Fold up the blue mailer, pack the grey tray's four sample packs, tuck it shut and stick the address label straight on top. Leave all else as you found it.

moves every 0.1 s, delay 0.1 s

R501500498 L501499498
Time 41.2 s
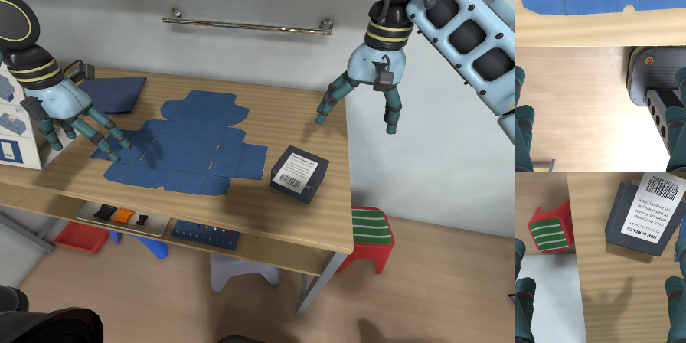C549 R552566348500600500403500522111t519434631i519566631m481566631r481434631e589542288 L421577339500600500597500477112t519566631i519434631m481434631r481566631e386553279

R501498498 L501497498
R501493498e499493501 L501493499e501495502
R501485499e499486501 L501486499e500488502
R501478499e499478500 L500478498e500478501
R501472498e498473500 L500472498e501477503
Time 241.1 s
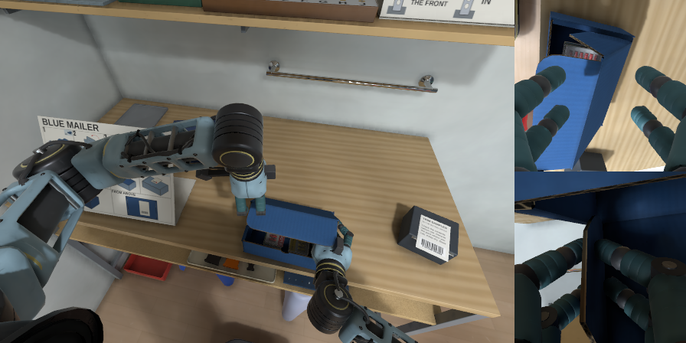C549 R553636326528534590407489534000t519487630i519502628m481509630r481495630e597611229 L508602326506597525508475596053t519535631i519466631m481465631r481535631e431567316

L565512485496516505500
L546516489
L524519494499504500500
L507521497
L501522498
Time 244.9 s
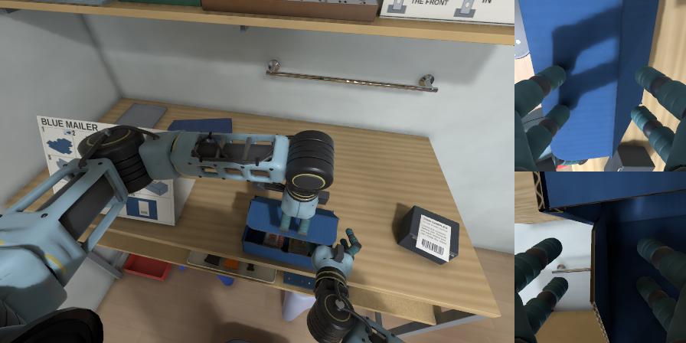C549 R551635318527534590406491532057t519463631i519536631m481539631r481464631e600609223 L526612322505598520523479595053t519535631i519466631m481465631r481535631e448567318

R502498466500492492500m500498500 Lm500499500
R512498476499494494500
R526497485497497497500
R537496498492499501500
R546494520481499507500e538462512
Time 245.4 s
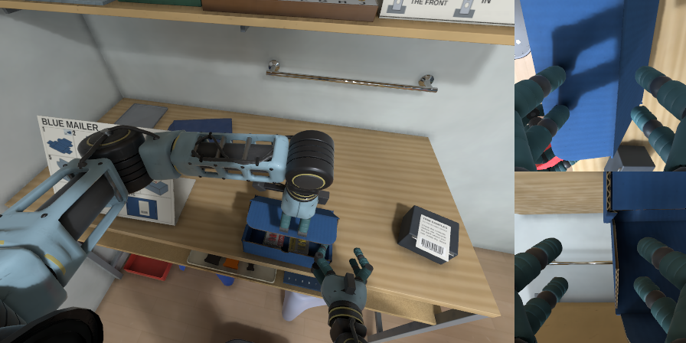C549 R557634306521535591403500523057t519463631i519536631m481537631r481464631e611600217 L526612322505598520523479595053t519535631i519466631m481465631r481535631e448567319

R545492540470497511500e537460529
R537490554463495513500
R527491559459492514500
R519492560457486513500
R514492560459479512500
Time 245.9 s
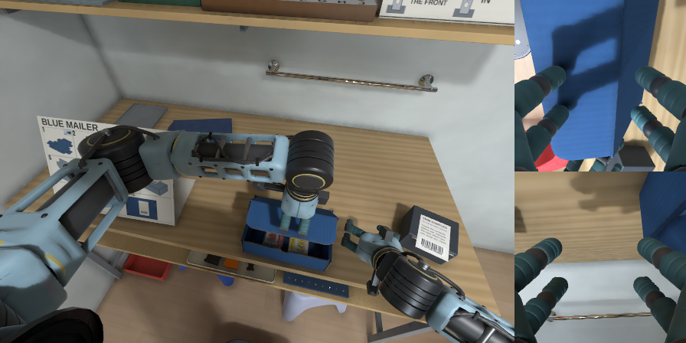C549 R574633325508576565402495518057t519463631i519536631m481537631r481463631e620588236 L526612322504598520523479595053t519535631i519466631m481465631r481535631e448567319

R509493558465473510500
R501498556473469510500
R486507555482466509500
R471516555488464509500 Lm500501500
R456524548494469508500
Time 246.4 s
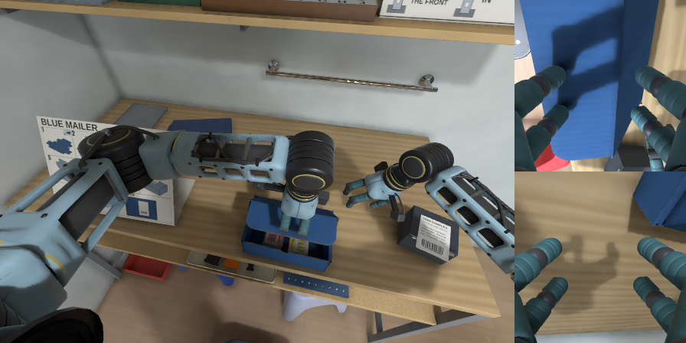C549 R574634350477595520404481479057t519463631i519536631m481537631r481463631e604583269 L526612321504598520523479595053t519535631i519466631m481465631r481535631e447567318

R446530539497476506500
R439535522499486502500
R440536509
R458527500
R479515497
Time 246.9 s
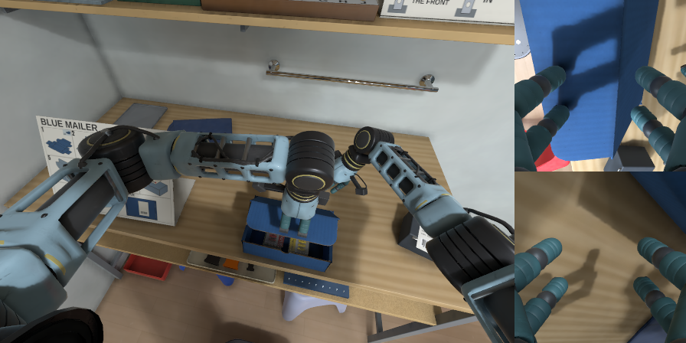C549 R551647364466594507416472454057t519463631i519536631m481537631r481463631e577580285 L526612321504598520523479595053t519535631i519466631m481465631r481535631e448567318

hold
hold
hold
hold
hold
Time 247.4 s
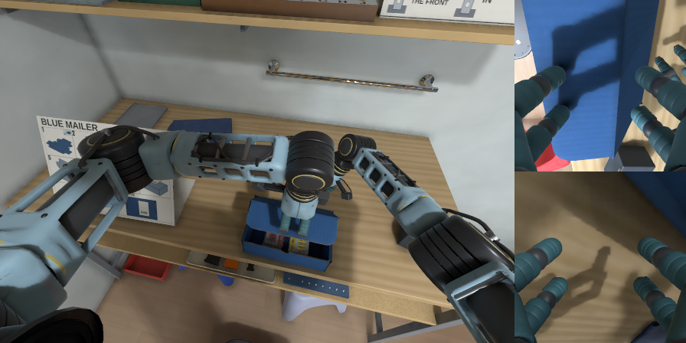C549 R548649364467594508415474454057t519463631i519536631m481537631r481463631e577581285 L526612321504598520523479595053t519535631i519466631m481465631r481535631e448567318

hold
R500499497
hold
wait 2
R493501495
R487504492500499500500 Li500499500
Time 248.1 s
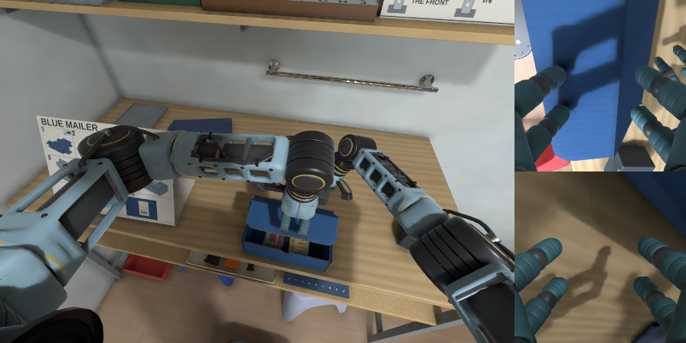C549 R548649363467594508415474454057t519463631i519536631m481537631r481463631e577582284 L526612321504598520523479595053t519535631i519466631m481465631r481535631e448567318

R486504490
R490503491 L499501499
R495501492 L497510497
R497501493 L496520496
L496528497
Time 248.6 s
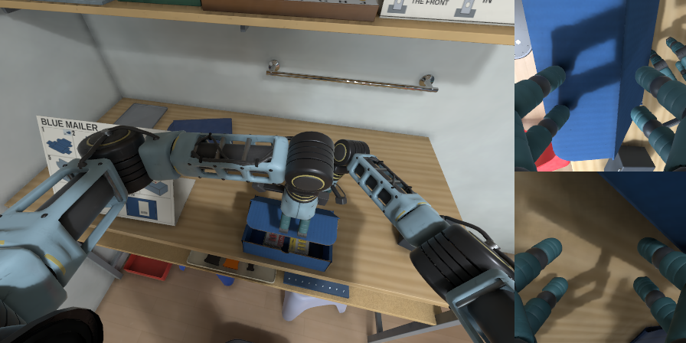C549 R543651360467594508415474454057t519463631i519536631m481537631r481463631e579585282 L525614321505598520523479595053t519535631i519465631m481466631r481535631e447568318

L498530501
Ri500501500 L500530505m500499500
L501531507502500499500i500501500
Ri500502500 L500531505508499498500
L499531499514499497500i500502500r500498501
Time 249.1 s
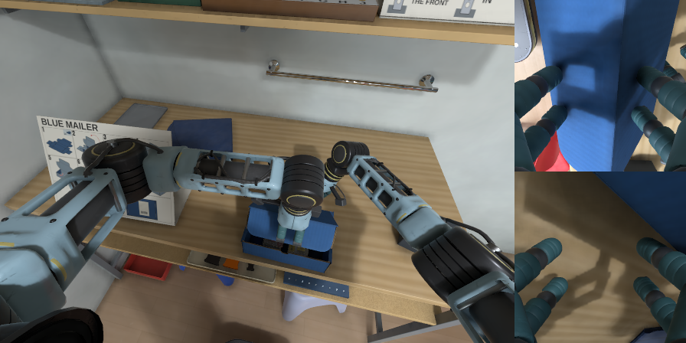C549 R543651360467594507415474454056t519463631i519536631m481537631r481463631e579585282 L525629323505597523522477595057t519536631i519463631m481463631r481536631e446573316

L497528492516500496500t500495500i500508500m500508500r500493500
Ri500503500 L496524487511501497500t500494499i500510499m500511499r500491499
L496520486496500500500
L496516486482500504500i500507499m500508499
Ri500501500 L497513487476500506500i500503500m500504500
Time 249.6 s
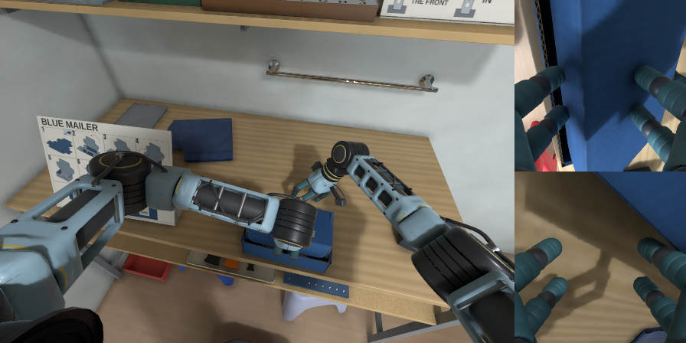C549 R543651360467594507415474454058t519463631i519538631m481537631r481463631e579585282 L524638319507595532522467592051t519534631i519467631m481467631r481534631e445578314

Ri500499500 L498512490479500505500t500497500i500501500m500502500r500496500
L499511492486500503500t500497500i500503500m500503500r500495500
L499510494492500502500t500501500i500499500m500499500r500500501
L499506496496500501500t500502500r500501500
Li500498500m500498500
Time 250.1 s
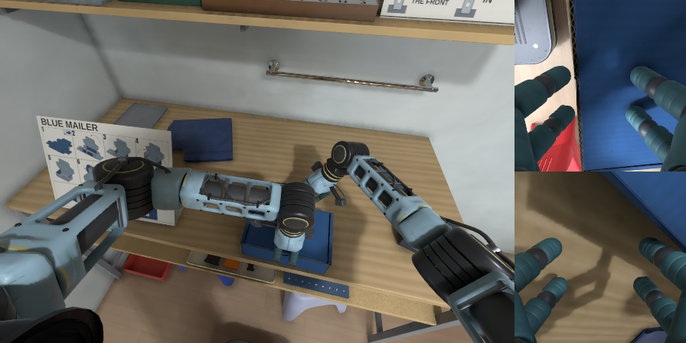C549 R543651360467594508415474454058t519463631i519537631m481537631r481463631e579585282 L523643315501600508523492597046t519531631i519469631m481470631r481531631e447580313

Lt500503500i500496500m500496500r500503500
Lr500503500
Lr500504500
Lt500502501r500504501
hold
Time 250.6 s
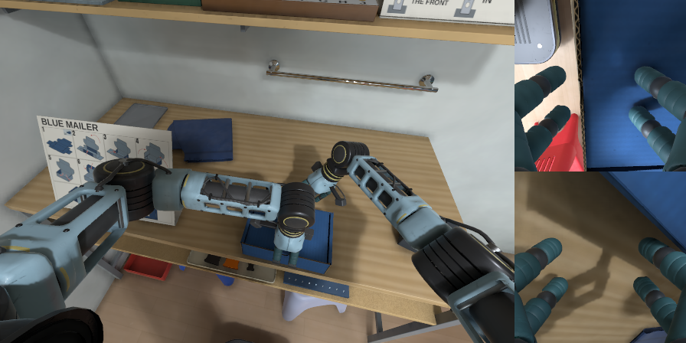C549 R543651360467594508415474454058t519463631i519537631m481537631r481463631e579585282 L523644315501600507523493597053t519534631i519465631m481466631r481536631e447580314

hold
R500499500
Lt499502500
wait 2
Lr500501500
hold
R504496500t500512500i500488500m500488500r500512500 L500496499
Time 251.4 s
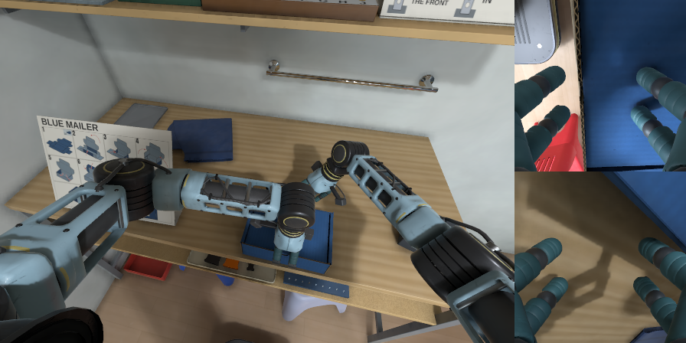C549 R543651360467594508415474454058t519463631i519537631m481537631r481463631e579585282 L523644315502600507523493597054t518536631i519465631m481466631r481535631e447580314

R510491502 L500487499
R522480500t500512500i500488500m500488500r500512500 L497478502t501499500r500500501
R536469494t500502499i500498499m500497499r500503499 L492474505500498500500r500499500
R550464486t500505498i500492498m500492498r500508498 L483474512499496500500
R559467481t500501500i500499500m500498500r500502500 L472474521498493500500
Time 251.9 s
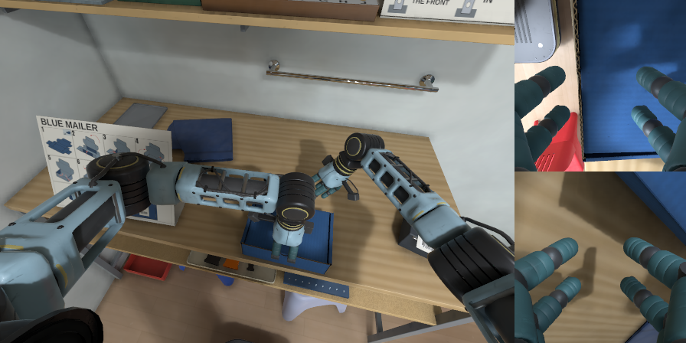C549 R557640358467594508415474454031t519477630i519524630m481523630r481477630e588583279 L519634318502600507520493598054t519535631i519465631m481466631r481535631e443577315

R561476477501500498500t500505499i500494499m500494499r500507499 L460476531498491500500
R559486474503499495500t500506499i500491498m500491498r500509498e544497471 L449477540498489501500
R555492469506497490500t500500501i500500501m500499500r500501500e545497463 L441479545497487501500
R552496463510495485500t500502500i500496500m500496500r500504499 L438481548497486501500
R549497456514493479500t500498501i500503502m500503502r500496502 L437483548497485501500
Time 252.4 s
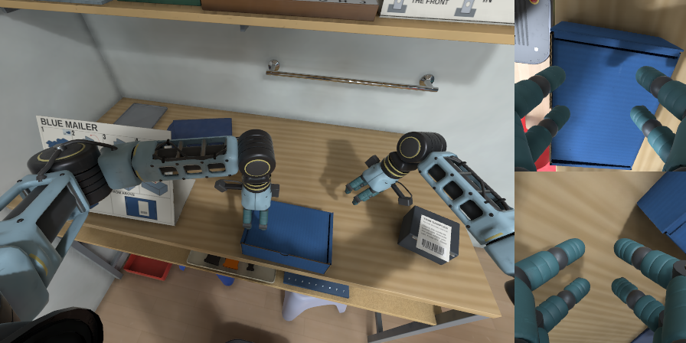C549 R581635348477596515414487450023t519480631i519520630m481518630r481482630e610582264 L499625334501600503504497600053t519535631i519465631m481466631r481535631e424570312

R547498449518492473500 L437484548498485501500
R543499444521490467500i500502501m500503501 L448488539498488501500
R539500441523489463500 L469493523
R535501440525488461500r500499500 L488497508
R531501441526487460500
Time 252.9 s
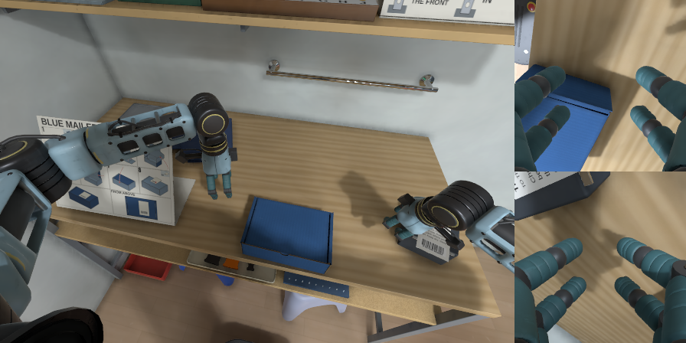C549 R602634325520587546430546444025t519479631i519521631m481521631r481479631e628575234 L480621349500600500488501599053t519535631i519465631m481466631r481535631e414566309

R527502441526487460500
R524502440526487460500
R516501451522489468500
R507500470513493481500
R501500488506497492500
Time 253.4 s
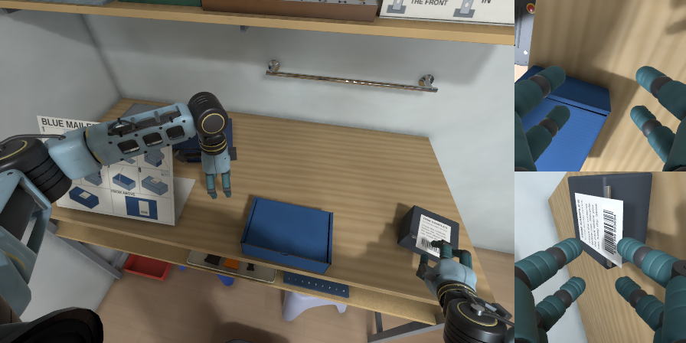C549 R612634304545547576475588460025t519479631i519521631m481521631r481479631e630564217 L480621349500600500489500599053t519535631i519465631m481466631r481535631e414566310

hold
hold
hold
R501515500502500498500
R502530503505500497500
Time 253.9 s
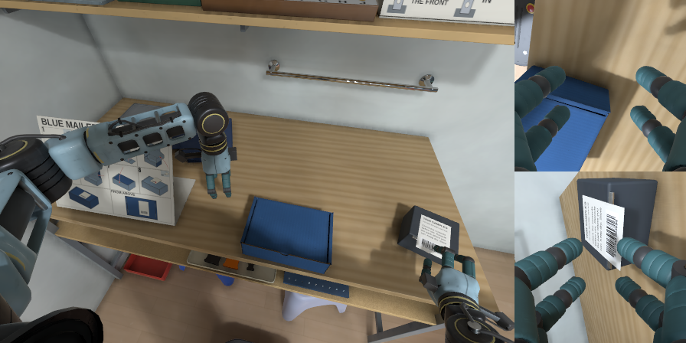C549 R613635303546544577477590462025t519479631i519521631m481521631r481479631e630566216 L480621349500600500489500599053t519535631i519465631m481466631r481535631e414566309

R506534509507500496500
R508526514508499495500
R509514516506499496500
R509506515
R508501514
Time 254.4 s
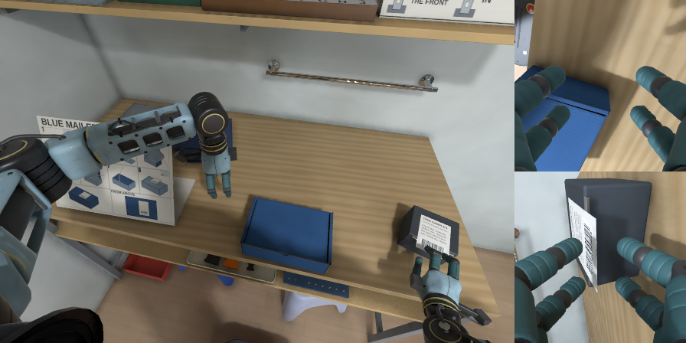C549 R616646309547534581483594471025t519479631i519521631m481521631r481479631e627577219 L480621349500600500489500599053t519535631i519465631m481466631r481535631e414566309

R507499512
R505499508
hold
hold
hold
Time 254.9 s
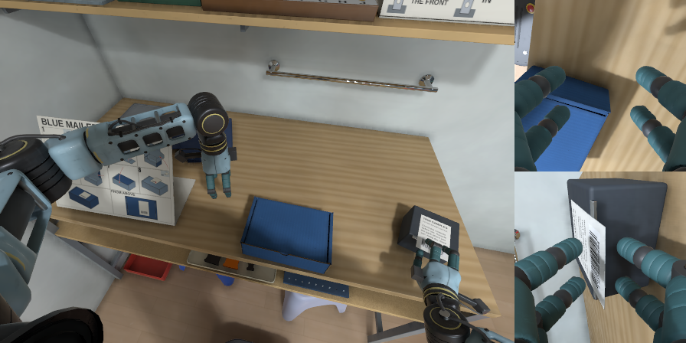C549 R618646313547534581483594471025t519479631i519521631m481521631r481479631e626578221 L480621349500600500489500599053t519535631i519465631m481466631r481535631e414566309

Rt500504500i500495500m500495500r500505500
hold
Rt500504500i500495500m500495500r500505500
Rt500504500i500495500m500495500r500505500
Rt500504500i500495500m500495500r500505500
Rt500504500i500495500m500495500r500505500
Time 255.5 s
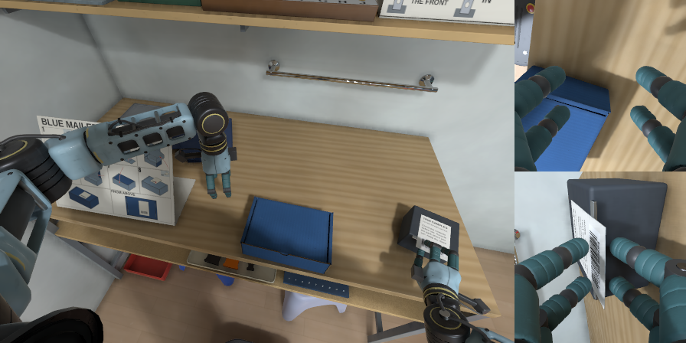C549 R618646313547534581483594470012t519485631i519514631m481514631r481486631e626578221 L480621349500600500489500599053t519535631i519465631m481466631r481535631e414566309

Rt500504500i500495500m500495500r500505500
Rt500504500i500495500m500495500r500505500
Rt500504500i500495500m500495500r500505500
Rt500504500i500495500m500495500r500505500
Rt500505500i500496500m500496500r500505500
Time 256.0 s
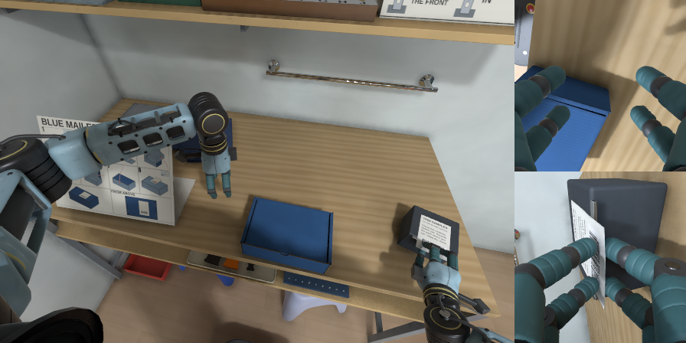C549 R618646313547534581483594470000t519491631i519507631m481508631r481492632e627578221 L480621349500600500489500599053t519535631i519465631m481466631r481535631e414566309

Ri500499500m500500499r500500499
Rt500502499i500495497m500495497r500506497
Rt500503498i500491496m500492496r500509496
hold
Ri500493497r500508497
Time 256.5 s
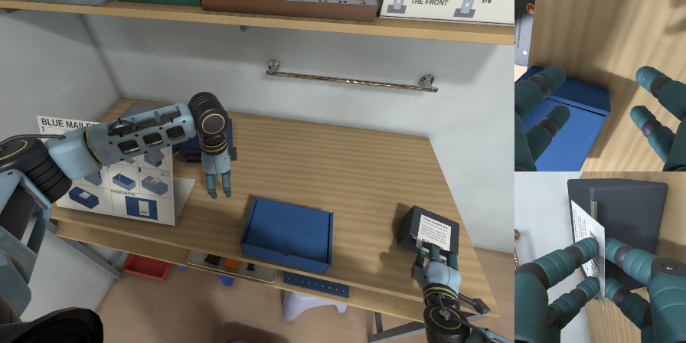C549 R618646313547534581483594471000t519492631i519506631m481506631r481493631e627578221 L480621349500600500489500599053t519535631i519465631m481466631r481535631e414566309

R499499499
R498496496
R496492493
R492486487
R489481482
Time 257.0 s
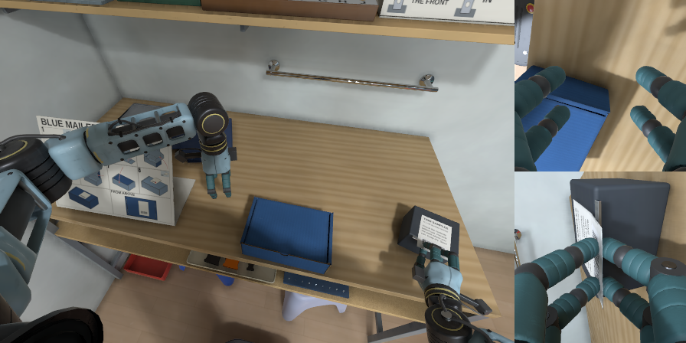C549 R617643311547535581482594470000t519492631i519506631m481506631r481493631e627576219 L479621349499600500489500599053t519535631i519465631m481466631r481535631e414566308

R488476481
R489472482
R489466483501501499500
R490463484502501499500
R493472488
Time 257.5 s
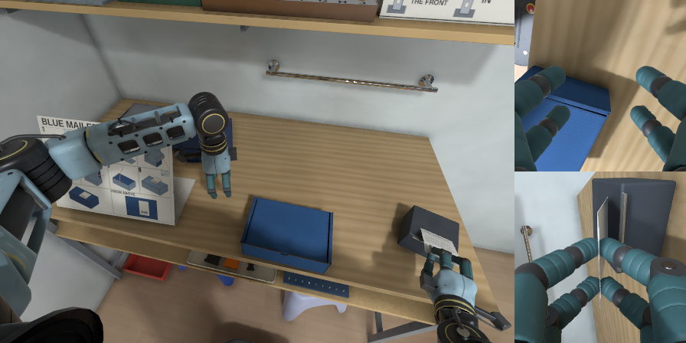C549 R613631303548534581483594471000t519492631i519505631m481506631r481493631e630566216 L480621349500600500489500599053t519535631i519465631m481466631r481535631e414566309

Rm500495498
hold
hold
hold
hold
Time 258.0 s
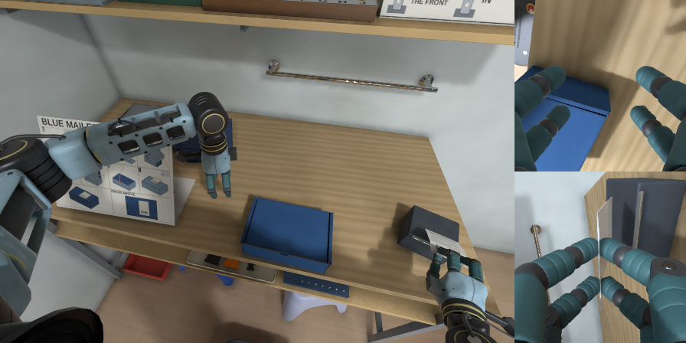C549 R612627302548533581483594472000t519492631i519505631m481506631r481493631e630564215 L480621349500600500489500599053t519535631i519465631m481466631r481535631e414566309

R472497508500497500500 L519502498503506499500t500495500i500505500m500505500r500495500e513500507
R444496517500494500500 L539505497505513499500e526501513
R424495524500492500500 L554507496507518499500t500495500i500505500r500495500
R420496525500491500500e477559530 L557508496508519500500t500495500i500505500m500505500r500495500
R420495524500491500500 L557507496508519499500t500495500i500505500m500505500r500495500
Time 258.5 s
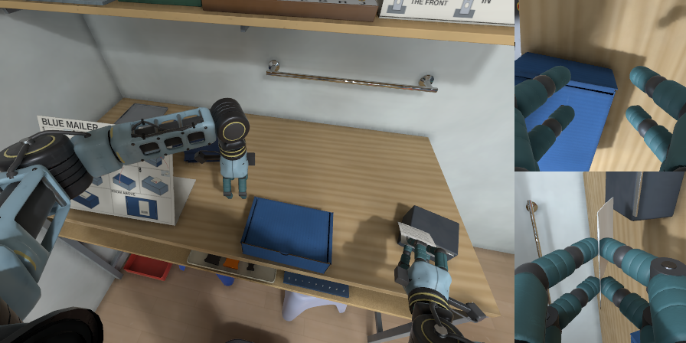C549 R589626309542533584485594470000t519492631i519505631m481506631r481493631e625581222 L496623349501600507507493600043t519529631i519470631m481471631r481530631e425567314

R419495523500490500500 L553506496508517499500t500498500i500503500m500503500
R419496522500490501500 L536504496506512499500t500494499i500509499m500508499r500491498
R420496522500491501500 L517502497t500498500i500502500m500502500r500497500
R424496520500491500500 L504500499501502499500t500499500m500500501r500501500
R429497518500492500500 Lm500498501r500503501
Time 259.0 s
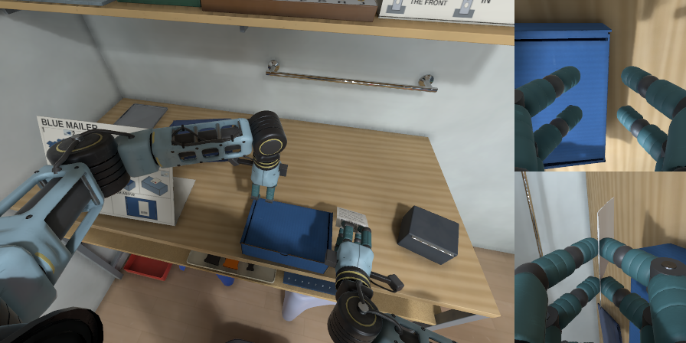C549 R554624319530534589489594468000t519492631i519505631m481506631r481493631e606603237 L510625348503599514523486596032t519524631i519476631m481476631r481523631e436569317

R440498515500493500500e460519530 L499499499t500501500r500502500
R450499512500494501500 Li500499500
R463499509500495501500
R473501506499496501500
R484505501
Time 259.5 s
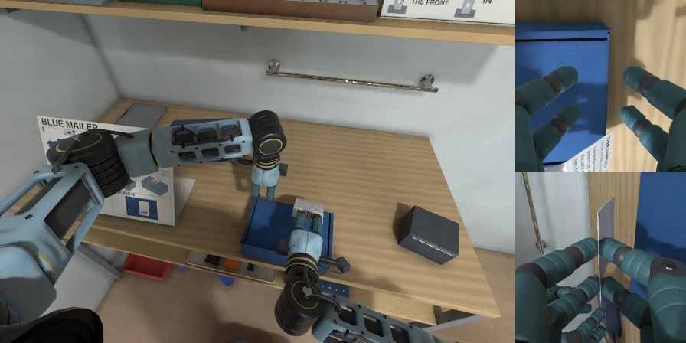C549 R533624325523534591491594467000t519492631i519505631m481506631r481493631e591610247 L510625348503599513523486596034t519525631i519475631m481475631r481525631e436568317

R492510496
R496520489500499500500
R496528485
R496529483495499501500
R496524484490500503500
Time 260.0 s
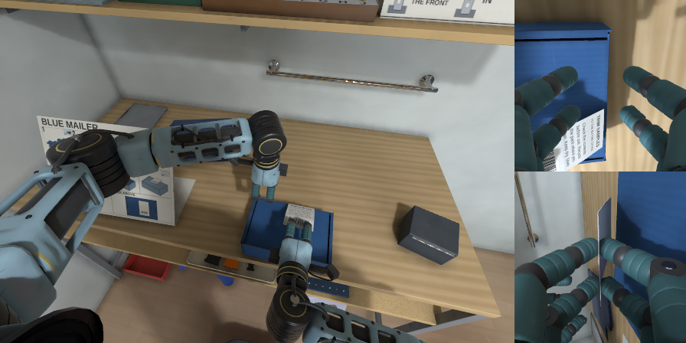C549 R530633321522535591492594466000t519492631i519505631m481506631r481494631e589611245 L510625348503599513523486596034t519525631i519475631m481475631r481525631e436569317

R498518488487500504500
R498514491487500503500
R499509494
R499504496496500501500
hold
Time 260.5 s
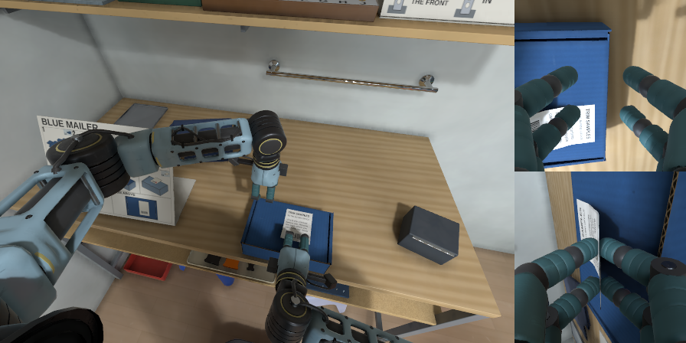C549 R529639317520549585489587452000t519492631i519505631m481506631r481494631e589612243 L510625348503599513523486596034t519525631i519475631m481475631r481525631e436569317

hold
hold
hold
L514504498
L527509497
L537514495
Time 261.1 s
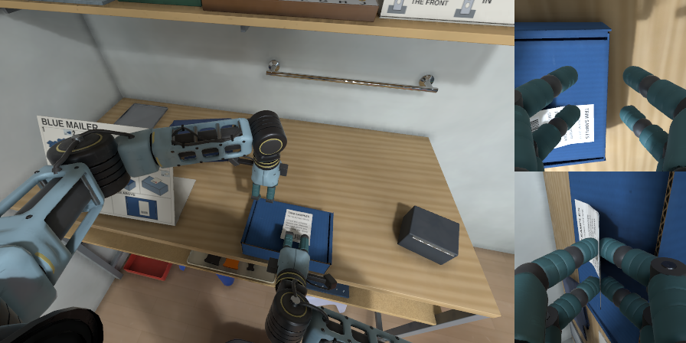C549 R529639317520550584488587452000t519492631i519505631m481506631r481494631e589612243 L513626348503599513523486596034t519525631i519475631m481475631r481525631e440569317

L537517495
L535519495
L532521496
L528523497
L522524497
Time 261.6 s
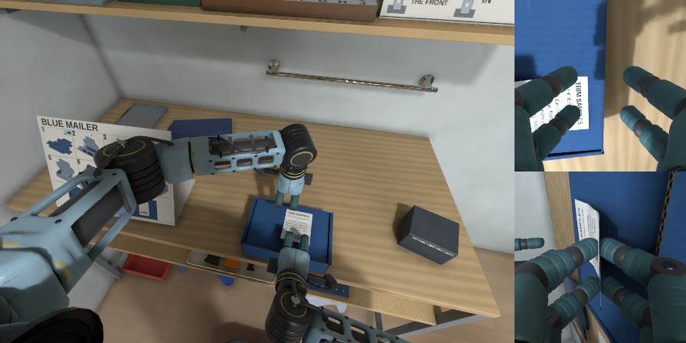C549 R529639317520550584488587452000t519492631i519505631m481506631r481494631e589612243 L528634347503599513523487596034t519525631i519475631m481475631r481525631e455573316

L514521498
L506516498
L501511499
L499507499
hold
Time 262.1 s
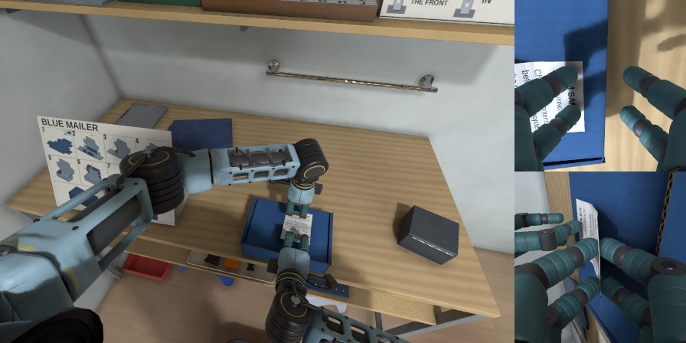C549 R529639317520550584488587452000t519492631i519505631m481506631r481493631e589612243 L533641346503599513523487596034t519525631i519475631m481476631r481525631e460576315

Lm500498501
Li500498501m500497501
hold
Lm500496501
Ri500496498m500496498r500505497 Lm500496502
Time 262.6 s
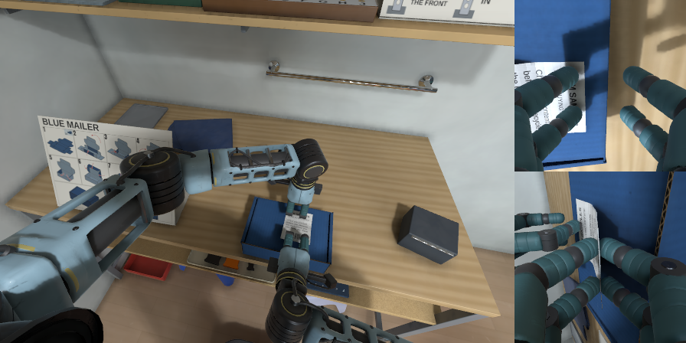C549 R529639318520550585488587452000t519492631i519505631m481506631r481493631e589612244 L533642346503599512523487596033t519525631i519476630m481476630r481525631e460576315

R500499500t500501499i500499499m500499499r500502499 Li500498502m500496502
R500498500t500499500i500501500m500501500r500499500 Lm500496502
Rt500496500i500503500m500503500r500497500 Li500497502m500495502
R500498500t500494500i500505500m500505500r500495500
R500498500t500493501i500511500m500509500r500491500
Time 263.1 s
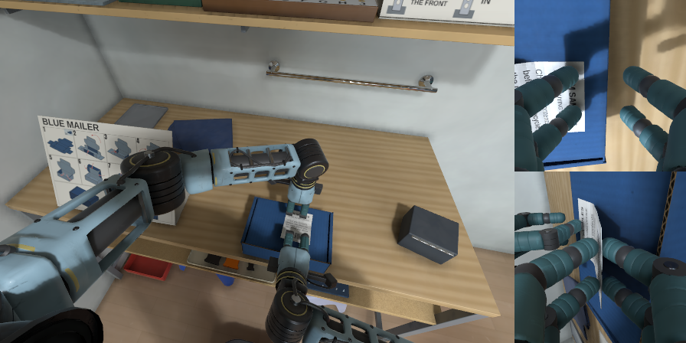C549 R529639318520550585488587452003t519489631i519509631m481509631r481491631e589612244 L534641347503599513523487596034t519525631i519475631m481476631r481525631e460576315

R500497500i500511500m500507500r500493500
Rt500497500i500509499 Lm500494501
R500498498i500505499
R499498495 Li500497501
R498498492
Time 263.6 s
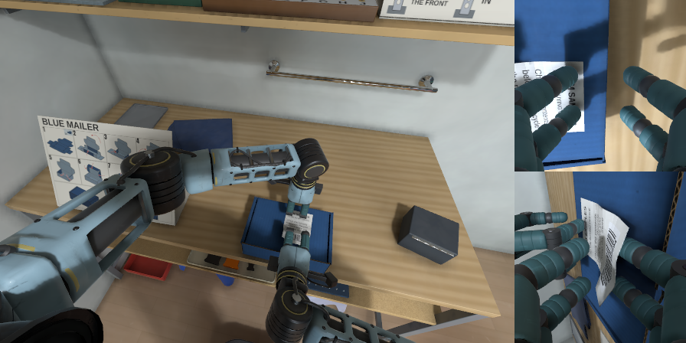C549 R529638318520549585488587452020t519484631i519520631m481516631r481484631e589612243 L534641346503599512523487596034t519525631i519475631m481475631r481525631e460576315

R497499487i500499499 Li500497502m500494502
R496499482i500498499
R494499476i500497499
R493499473i500496499 Li500501501m500499501
R495499477i500496498 Li500504500m500504500
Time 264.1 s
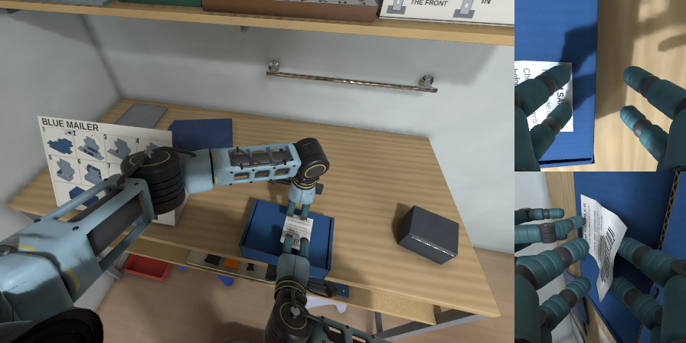C549 R527638311519549585489587452019t519484631i519520632m481516631r481484631e589613241 L534641346503599511523488597042t519525631i519467633m481465632r481525631e460576315

Ri500496498 Li500507500m500508500
Ri500496497 Li500509499m500511499
Ri500497499 Li500507499m500509499
R500501502 Li500506499m500509499
R500501502i500499500 Lm500508499
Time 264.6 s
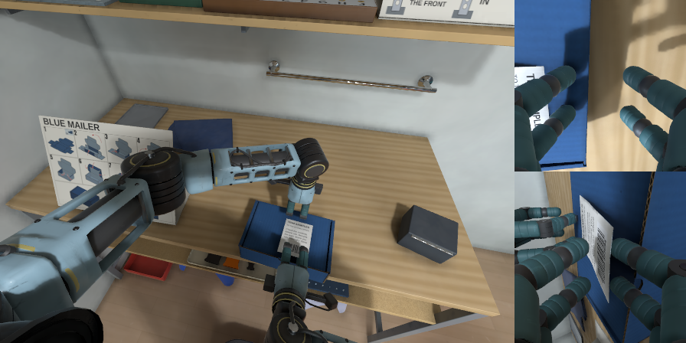C549 R527638308520549585488587452014t519484631i519515630m481516631r481484631e589613240 L534641347503599512523488596033t519525631i519476631m481473631r481525631e461576316

Li500503500m500506500
Ri500501501 Li500501500m500506500
Ri500502501 Lm500504501
Ri500503502 L498506502
Ri500504502 L498506500i500500501m500500501
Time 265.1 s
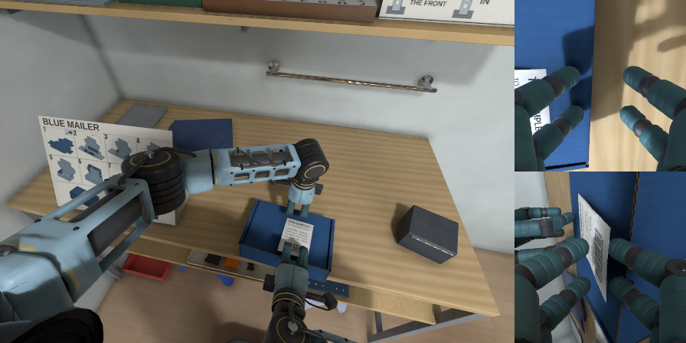C549 R527638308520550585488587452013t519484631i519513630m481516631r481484631e588613240 L534641346503599512523487596032t519525631i519476630m481478631r481525631e461576316

L497505499
Ri500503501 L497504498i500499502m500499501
Ri500502501 L497503498m500498501
L497502497m500497501
Ri500501500 L497499498i500499501
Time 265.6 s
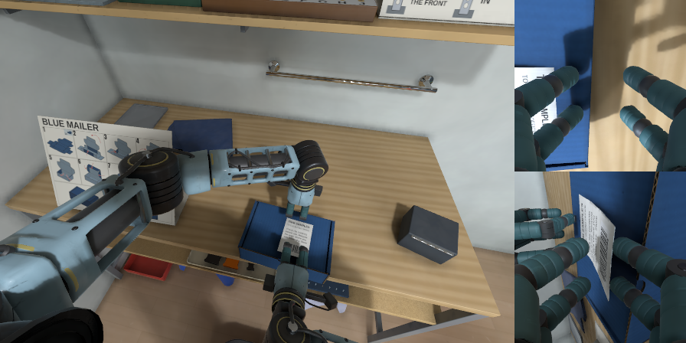C549 R527638308520550584488587452017t519484631i519517632m481516631r481484631e588613240 L533641345503599513523487596033t519525631i519475631m481477631r481525631e459576315

L498495499m500497500
L498490499i500498501
Ri500500499 L499486499i500499500
Ri500499499 L499488498
Li500500499
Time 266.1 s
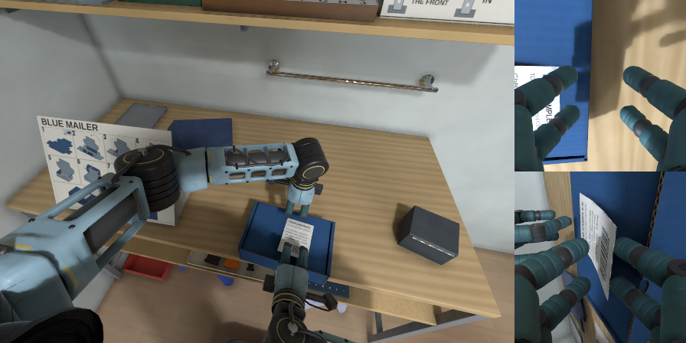C549 R527638308520550584488587452017t519484631i519517631m481516631r481484631e588613239 L533638344503599514523486596034t519525631i519475632m481474631r481525631e458575315

Ri500499500
hold
Ri500499500
hold
L500499498
R500500500 L500500496500501500500
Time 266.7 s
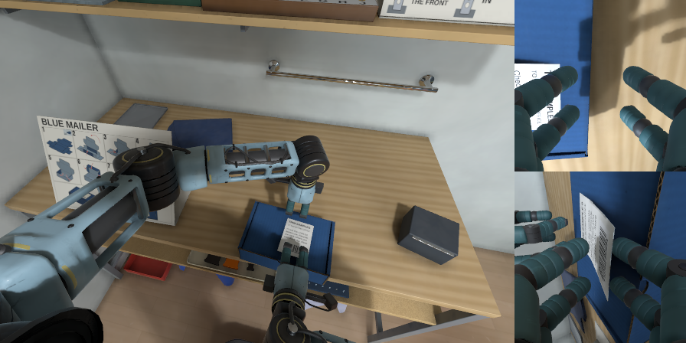C549 R527638308520550584488587452016t519484631i519516631m481516631r481484631e588613239 L533637344503599513523486596034t519525631i519475631m481474631r481525631e458574315

R500500502500499500500 L500500493500502500500
R500500503500498500500 L499500491500502500500
R500500504 L499500491500502500500
R501500504500498500500 L499500491500502500500
R501500504500498500500 L500501491500503500500
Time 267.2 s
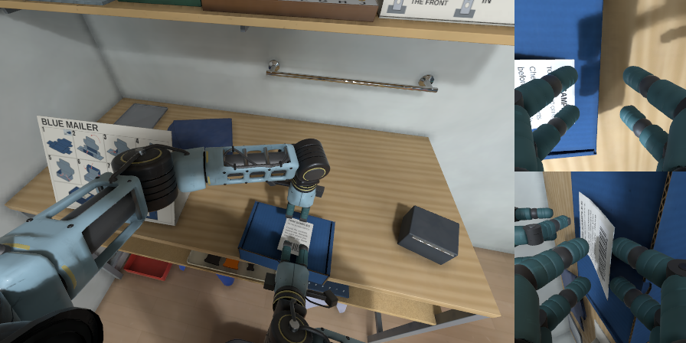C549 R527638309518550585489587451016t519484631i519516631m481516631r481484631e589613240 L533637340504599513526486595034t519525631i519475631m481474631r481525631e457575315

L500501491
R500499501 L500500493500502500500
L499500495
hold
hold
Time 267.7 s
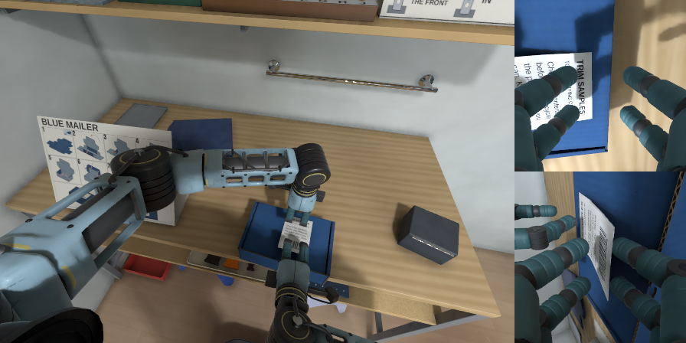C549 R527638310517550585490587451016t519484631i519516631m481516631r481484631e590612240 L533638338504599513528486595034t519525631i519475631m481474631r481525631e456575315

hold
Ri500499501 L499504498
L499509497
L499512497
L500511498
L500509499
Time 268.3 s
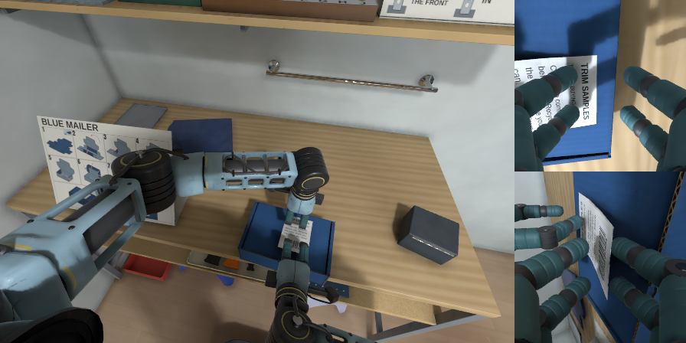C549 R527638310517550585490587451015t519484631i519516632m481516631r481484631e590612240 L533641338504599513528486595034t519525631i519475631m481474631r481525631e456577315

Ri500500499 L499508499
Ri500500499 L499508500
Li500498501
Ri500500499
hold
